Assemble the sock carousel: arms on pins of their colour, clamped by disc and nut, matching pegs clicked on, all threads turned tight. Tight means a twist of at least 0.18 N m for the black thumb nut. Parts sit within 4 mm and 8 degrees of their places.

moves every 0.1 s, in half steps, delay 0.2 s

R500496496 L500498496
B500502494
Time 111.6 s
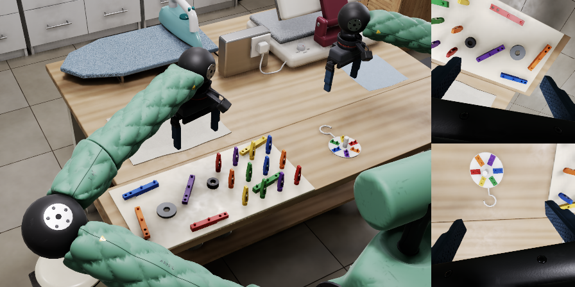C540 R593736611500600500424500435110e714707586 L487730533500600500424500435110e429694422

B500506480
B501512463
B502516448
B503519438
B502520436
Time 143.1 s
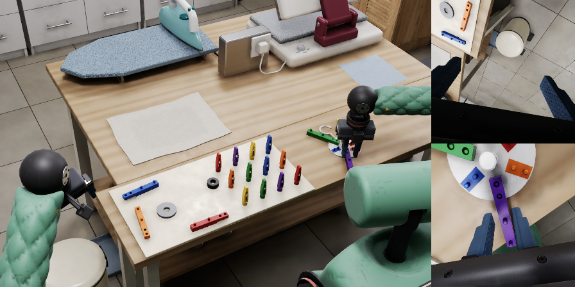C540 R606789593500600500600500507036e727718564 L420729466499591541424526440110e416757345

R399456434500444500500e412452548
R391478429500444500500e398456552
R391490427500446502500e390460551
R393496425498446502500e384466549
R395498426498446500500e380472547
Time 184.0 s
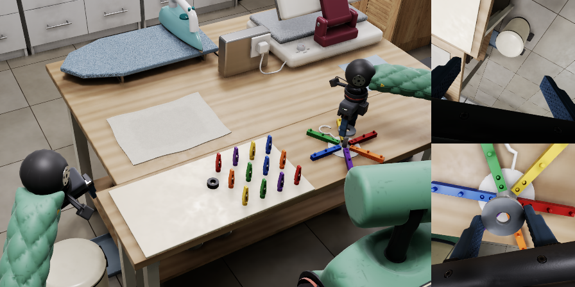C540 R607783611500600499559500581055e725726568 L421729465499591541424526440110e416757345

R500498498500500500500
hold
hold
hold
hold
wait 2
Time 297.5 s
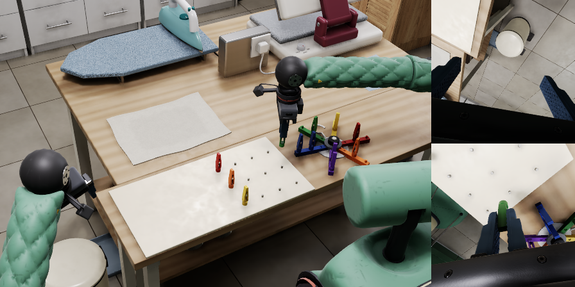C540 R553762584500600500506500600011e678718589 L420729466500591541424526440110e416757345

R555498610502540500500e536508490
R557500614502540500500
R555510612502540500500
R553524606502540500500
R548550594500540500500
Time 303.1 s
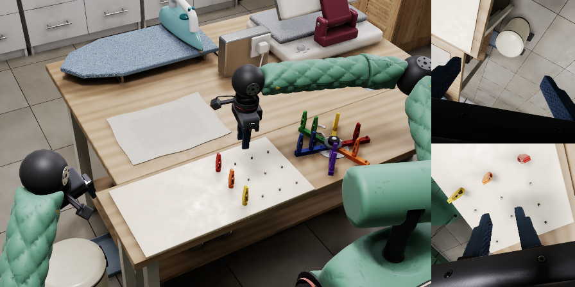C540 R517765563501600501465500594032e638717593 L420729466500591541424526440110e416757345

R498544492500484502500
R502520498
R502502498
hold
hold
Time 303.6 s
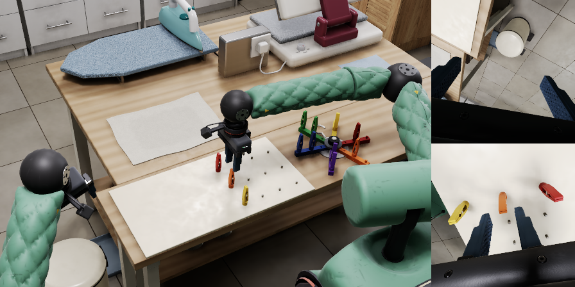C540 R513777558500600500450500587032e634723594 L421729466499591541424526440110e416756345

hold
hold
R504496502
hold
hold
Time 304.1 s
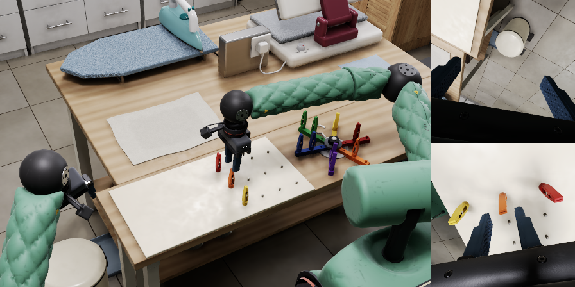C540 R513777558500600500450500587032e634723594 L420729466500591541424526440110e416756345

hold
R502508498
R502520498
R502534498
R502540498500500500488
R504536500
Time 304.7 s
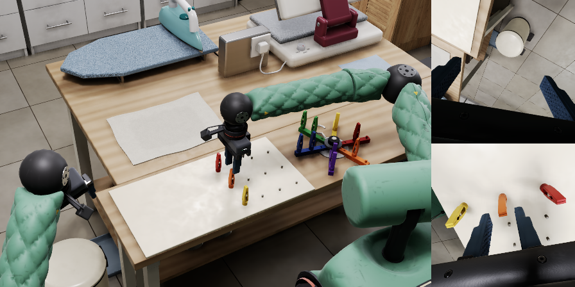C540 R513780558500600500450500587032e634724594 L420729466500591541424526440110e416757345

R504526500
R502512498
R502502498
hold
R502498500500500500480
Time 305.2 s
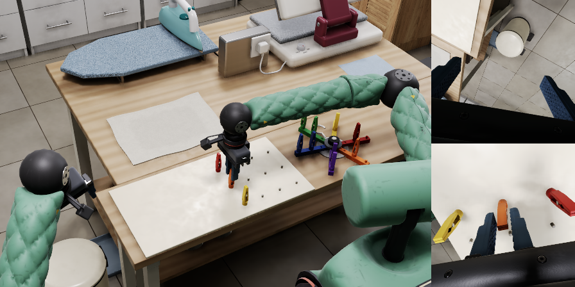C540 R513787558500600500450500587020e634729595 L420729466500591541424526440110e416757345

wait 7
R502498498
hold
hold
R502472498500502500500
R506442500500506500500e496470494
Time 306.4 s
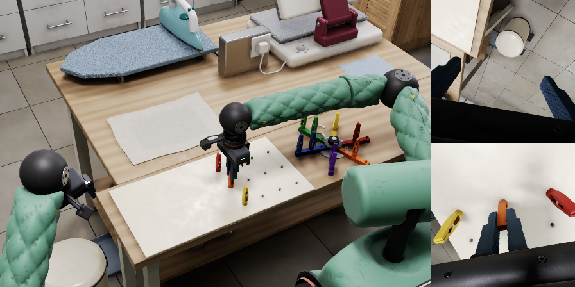C540 R513787558500600500450500587011e634729595 L420729466500591541424526440110e416756345

R522410503500518500500e520452493
R546394510500528500500e540444490
R579406519500534500500
R605432527498536500500
R624458533498536500500
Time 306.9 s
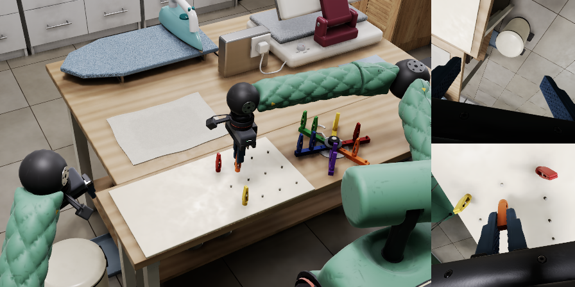C540 R519769559500600500464500593011e639719593 L420729466500591541424526440110e416757345

R630480534500536500500e625498485
R628494533500536500500e623504479
R632496534500536498500e629514474
R632496534500536498500e629518468
R632498534500536500500e626516459
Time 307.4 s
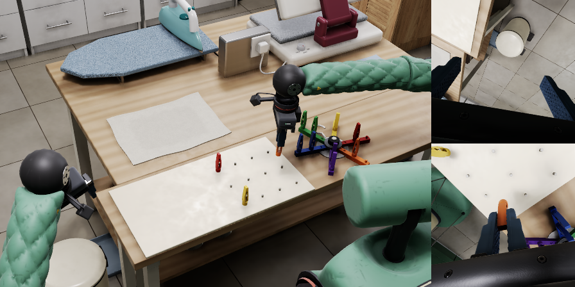C540 R554762570500600500499500600011e679717588 L420729466500591541424526440110e416757345

R632498534500536500500
R632498534500536498500
R630498534500536498500
R628502533500536500500e609528437
R628510533500536500500e603532433
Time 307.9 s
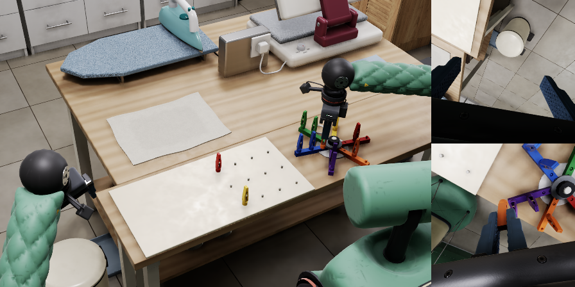C540 R588762579500600500532500595011e713723575 L420729466500591541424526440110e416757345

R628520535500536500500e599538430
R613546529500534498500
R593568524500534498500
R557574516500526500500
R524562507500516500500
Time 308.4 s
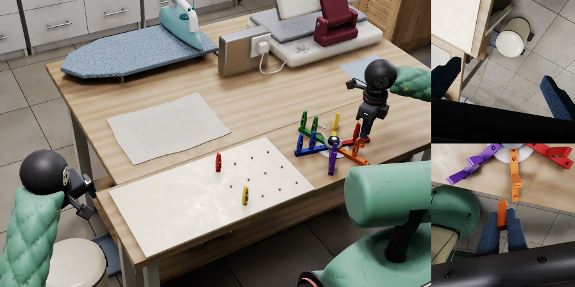C540 R618771588500600500560500580011e739734558 L421729465500591541424526440110e416757345

R506534500
R502512498502502500500
hold
hold
hold
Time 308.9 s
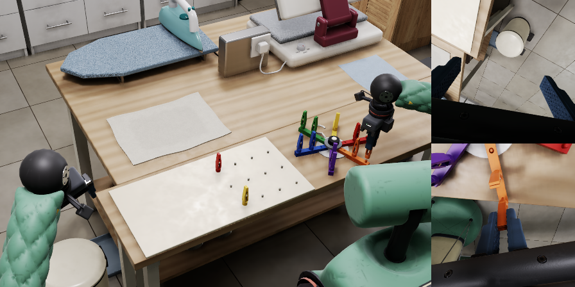C540 R621780589500600500566500575011e742738555 L420729466500591541424526440110e416757345

hold
R502506498
R502514498
R502516500
R502514500500502500500
R502514500
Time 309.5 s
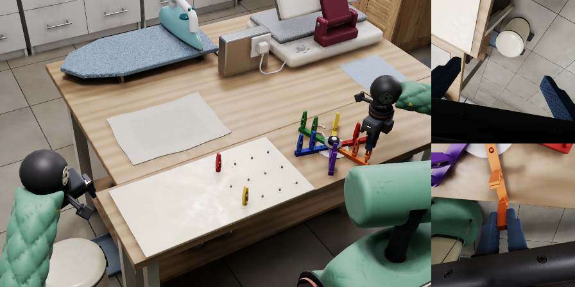C540 R621782589500600500566500575011e742738555 L420729466500591541424526440110e416757345

R502516498
R502522498
R502528498
R502528500e500504502
R502518500e498496502
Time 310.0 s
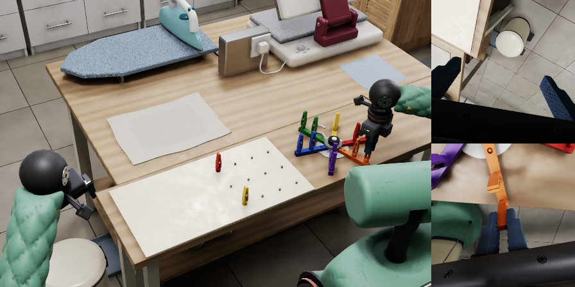C540 R621785589500600501567499575011e742739555 L420729465500591541424526440110e416757345

R502510498e498496502
R502500498e494498504
R502498498e496502504
hold
hold
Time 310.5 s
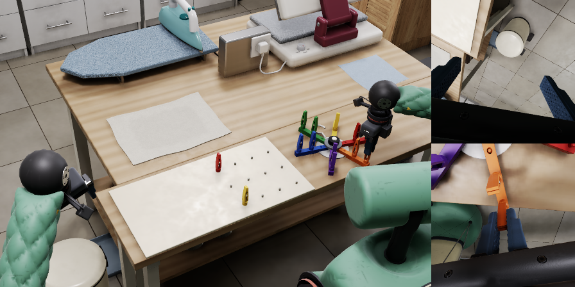C540 R621785589500600500567499575011e742738555 L420729466500591541424526440110e416757345

hold
R502498498498498500511
hold
R502498500500500500500
hold
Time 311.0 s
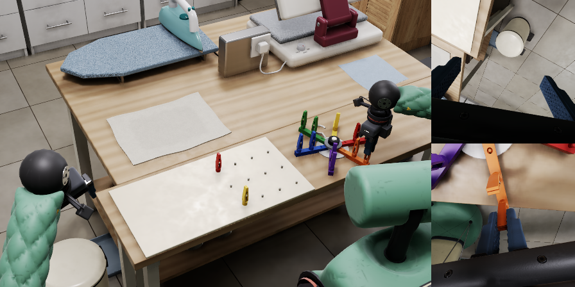C540 R621785589500600500566500575022e742739555 L420729466500591541424526440110e416757345

R502492500
R502470498
R502444498
R500408498500494500500
R492388494500486500510e481462515
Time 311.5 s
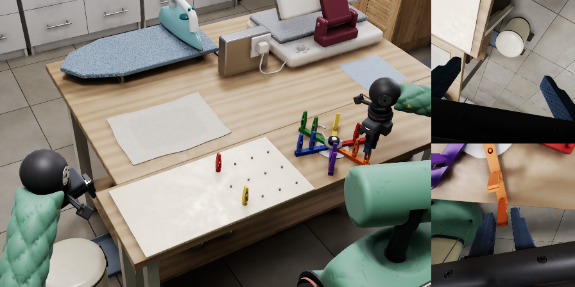C540 R621782589500600500566500575022e742738555 L420729466500591541424526440110e416757345

R457408478500476500500
R418438459500468500500
R394474449500462500500
R386490445500462500500e403460570
R383498441500462500500e393462571
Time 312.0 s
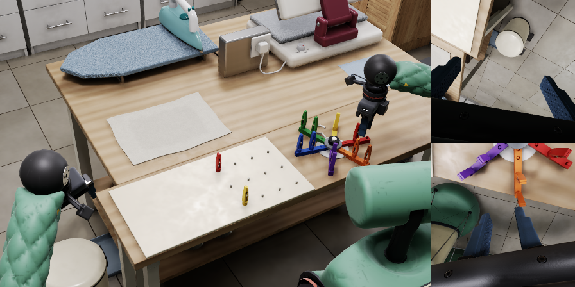C540 R606760582500600500547500588032e729728565 L420729466500591541424526440110e416757345

R381498439498460500500e385464569
R383498441498460502500
R381498441500462502500
R381500441500462502500e364476554
R383498443500462502500e364478546
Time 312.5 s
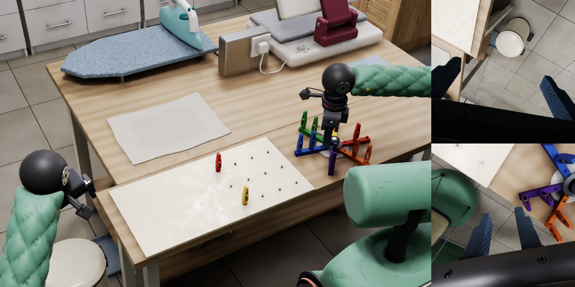C540 R574760566501600500514500599032e698718582 L420729466500591541424526440110e416757345

R383498443500462502500e360482540
R385500441500462502500e359490534
R383506441500462500500e355494528
R385516443500462500500e355504522
R392538447498462502500e363518516
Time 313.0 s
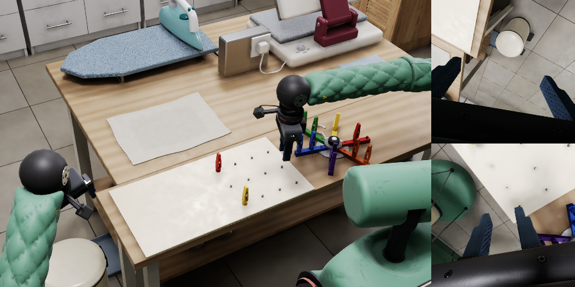C540 R546761552500600500483500598032e670714590 L420729466500591541424526440110e416757345

R412558456498464502500
R443566470500468502500
R475556487500478502500
R496536496500488502500
hold
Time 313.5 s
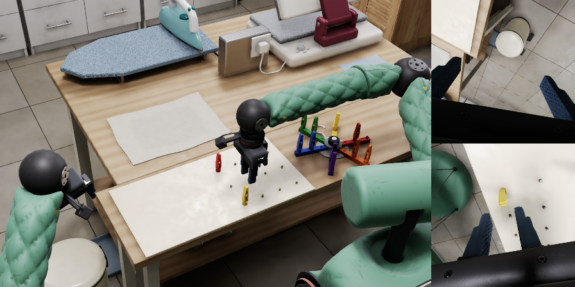C540 R523773541501600500453500588032e639718593 L420729466500591541424526440110e416757345

hold
R502498498
R502500498
R502508500
R502520500500502500500
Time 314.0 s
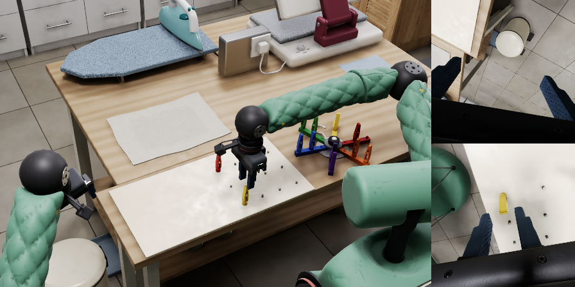C540 R523777540500600500450500587032e637721594 L420729465500591541424526440110e416757345

R504534498
R504540498500502500488
R502536500
R502524500
R502514498
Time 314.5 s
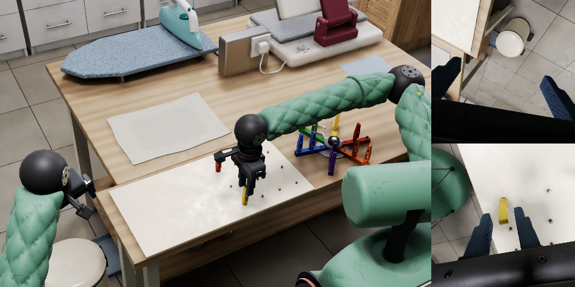C540 R523785540500600500451501587021e637725594 L420729466500591541424526440110e416757345

hold
hold
R504496500500500500480
hold
hold
hold
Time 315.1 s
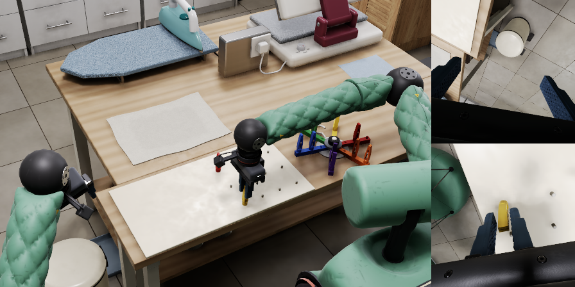C540 R523787541500600500451501587017e637727595 L420729466500591541424526440110e416757345

hold
hold
R502474498e492484496
R504446500500506500500
R513414513500526502500
R527400529500544500500
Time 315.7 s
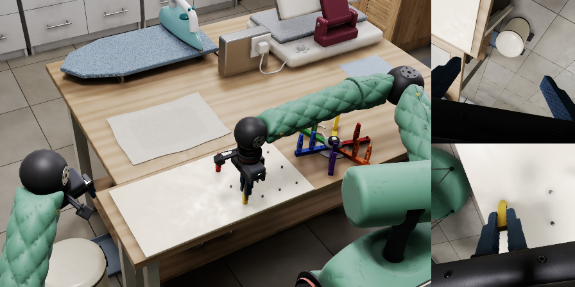C540 R523784541501600500451501587011e637726595 L420729466500591541424526440110e416757345

R548408554500552500500
R565428575500556500500e586464488
R580456591500558500500e600480488
R582478593500554500500e596498488
R584490596502554500500e593506486
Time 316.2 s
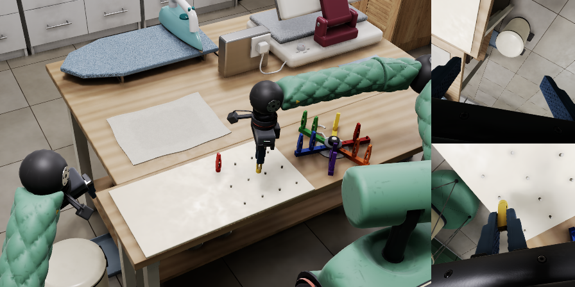C540 R536763556500600499497501600011e657713591 L421729466500591541424526440110e416756345

R584494596502556498500
R584496596500556498500
R582498595500554500500
R584498596502556500500e575512479
R582498595502556500500e565510479
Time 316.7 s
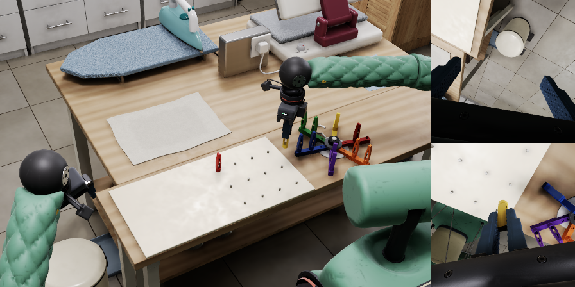C540 R555761579500600499541501591011e678715588 L420729466500591541424526440110e416757345

R582496595502556500500e561512479
R584498598500556500500e555514480
R584498596500554500500e549512480
R584498596500556500500e543512482
R584498594502554500500e535510484
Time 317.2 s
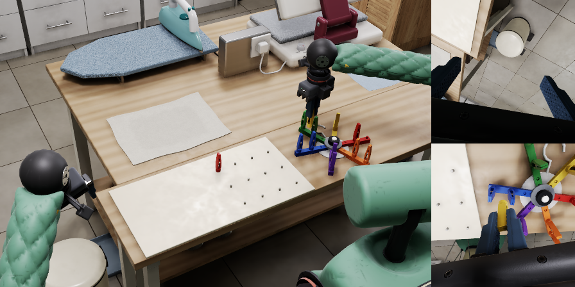C540 R576762605500600499580501559011e698718582 L420729466500591541424526440110e416757345

R584498596502556498500e529510487
R582500595502554498500e524510489
R578506591502554500500e520512491
R563544571500556500500e514522497
R540582542500552500500e510532502
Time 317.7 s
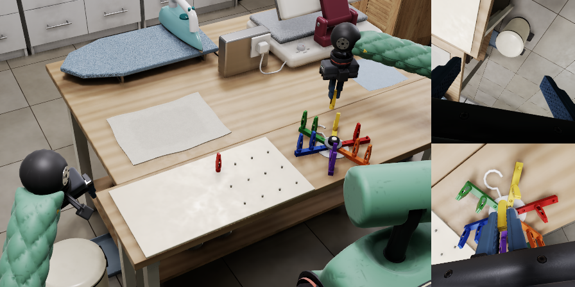C540 R597762631500600500599500513011e709721577 L420729466500591541424526440110e416757345

R519588519502538500500e502532506
R506564506502524500500e498524506
R502532500
hold
R502498498
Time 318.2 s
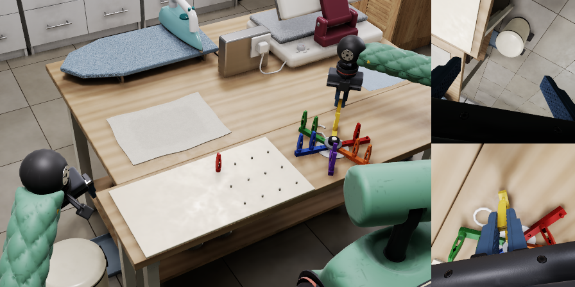C540 R604780640500600500597500477011e713728576 L420729466500591541424526440110e416757344

hold
R502500498
R504506498
R504512498500502500500
R504514498
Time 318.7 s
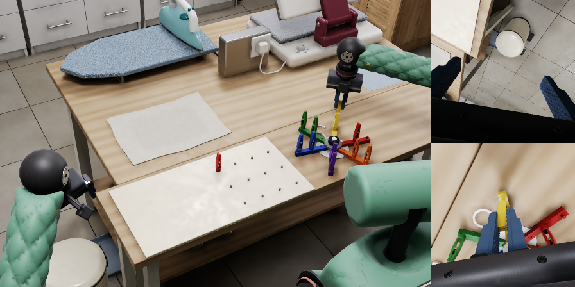C540 R604781640500600500597500478011e713728576 L420729466500591541424526440110e416757344

R504514498
R502514500
R502514500
R502520500
R502528500
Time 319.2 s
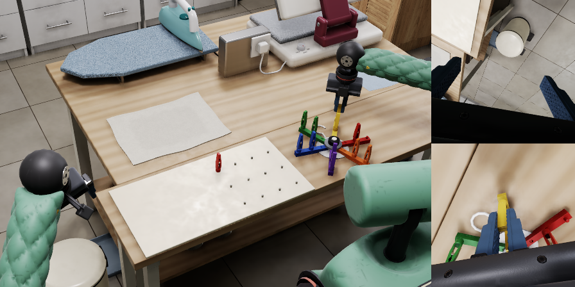C540 R604784639501600500597499477011e714729576 L420729466500591541424526440110e416757344

R502526500
hold
R504508500
R504498498
R502496498
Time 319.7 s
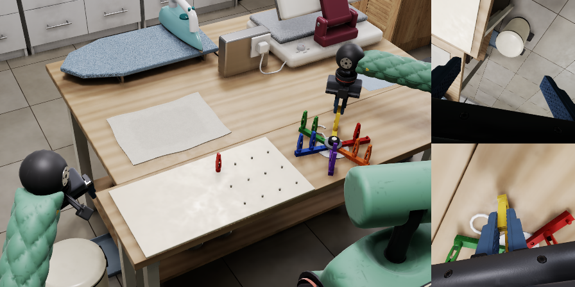C540 R604785639500600500597500477011e714730576 L420729466500591541424526440110e416757345

R502496498
hold
hold
hold
hold
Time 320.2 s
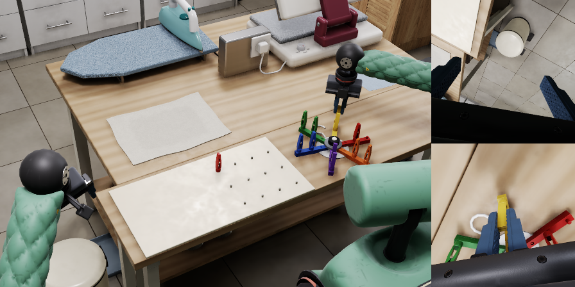C540 R604785639500600500597500477011e714730576 L420729466500591541424526440110e416757345

R502498500500500500511
hold
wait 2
R504484498
R504460498
R502426498500494502510e490472500
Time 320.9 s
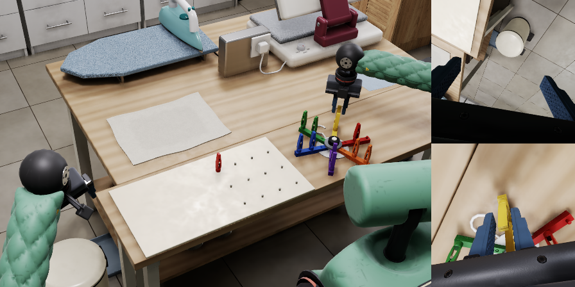C540 R604785640501600500597499477022e714730576 L420729466500591541424526440110e416757344

R498396498500486502500e482460503
R479392485500472500500
R444422462500454500500
R414458446500440500500
R397482436500434500500e431484533
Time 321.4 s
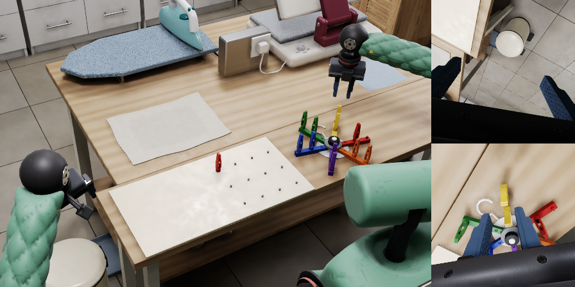C540 R602766638500600500599500487032e712723576 L420729465499591541424526440110e416757345

R389494431500434500500e421484535
R389498429500434500500e417488536
R395498430500436500500e417492534
R393500431500436500500e413492532
R391498429498434502500e403496532
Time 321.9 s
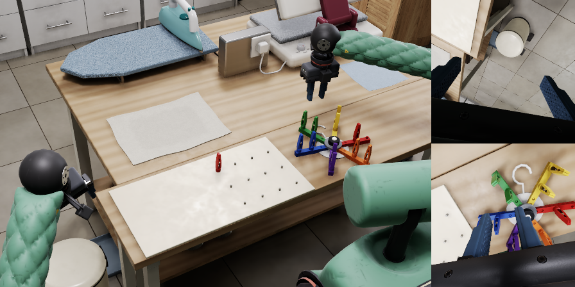C540 R573761620501600500588499548032e692718584 L420729466500591541424526440110e416757345

R393498431498436502500e403496528
R393498431500436500500
R391498431500436500500
R391498433500436502500
R393498433500436502500
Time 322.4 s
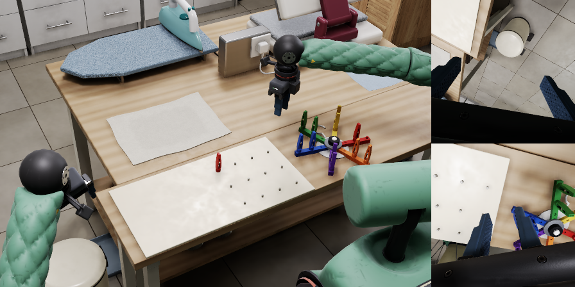C540 R544761601501600500545499589032e667716591 L420729466500591541424526440110e416757345

R391502429500434502500e382502511
R391510429500434500500e380506507
R399526434500436500500e386520505
R411550442500438500500e396536504
R432564457498444502500e416542504
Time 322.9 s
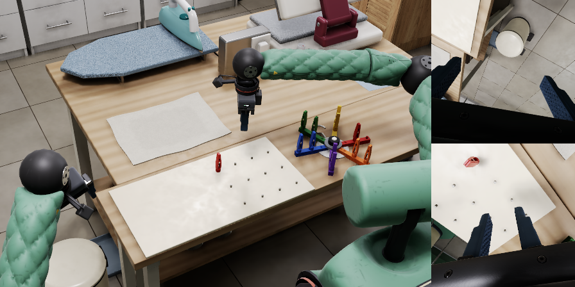C540 R515762583501600500487500599032e639717593 L420729466500591541424526440110e416757345

R465562477498458502500e450542504
R490544490500474502500e476538505
R500520496500488502500e486522503
hold
hold
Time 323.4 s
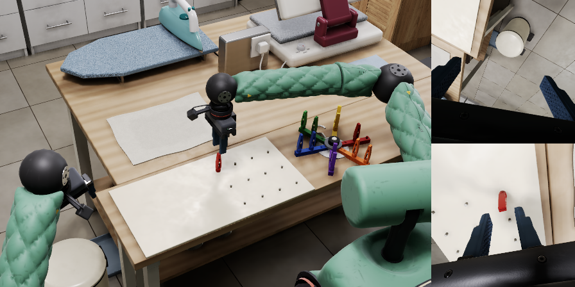C540 R503777575500600500450500587032e628725594 L420729466500591541424526440110e416757345

hold
R502508498
R502520498
R502534498
R502540500502500500488
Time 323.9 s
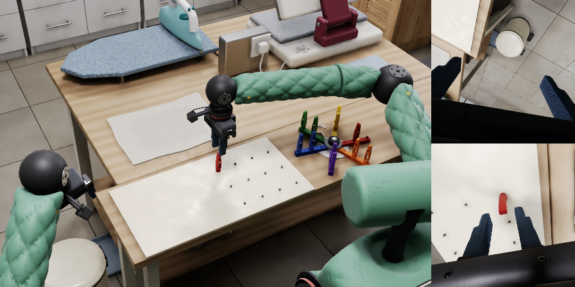C540 R503778575500600500450500587032e628725594 L420729465500591541424526440110e416757345

R502534500
R502524498500500500500
R502512498
hold
hold
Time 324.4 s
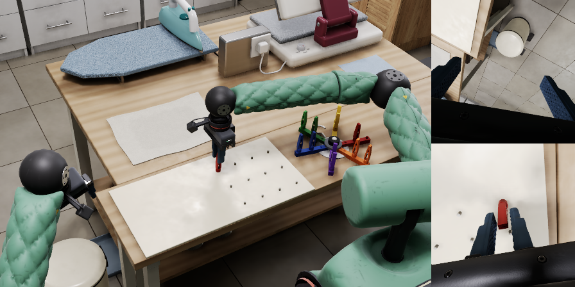C540 R503787575500600500450500587020e628730594 L420729466500591541424526440110e416757345

R504496500500500500480
hold
hold
R502498498
hold
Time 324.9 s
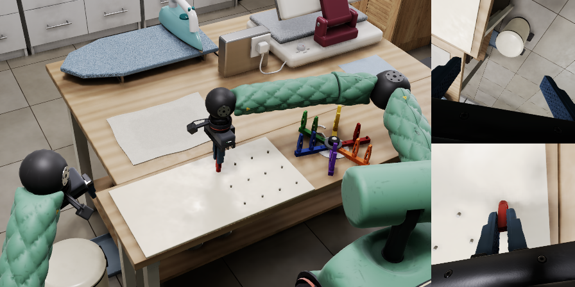C540 R503787575500600500450500587011e628730594 L420729466500591541424526440110e416757345

hold
R502474500
R504446500
R514412503500502500500
R528398507500504500500
R555394518500506502500
R581412525500506500500e566460495
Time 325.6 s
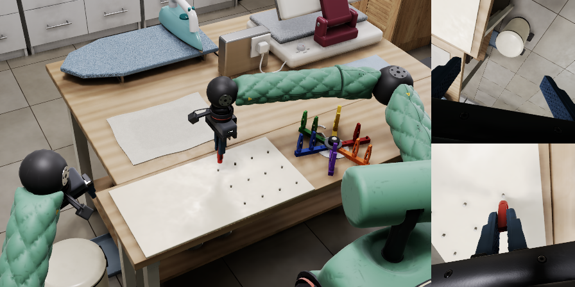C540 R505772576500600500451500587011e631723593 L420729466500591541424526440110e416757345

R602438534
R612462535500504500500
R616484539
R620492539500504498500
R620496537500506498500e604514488
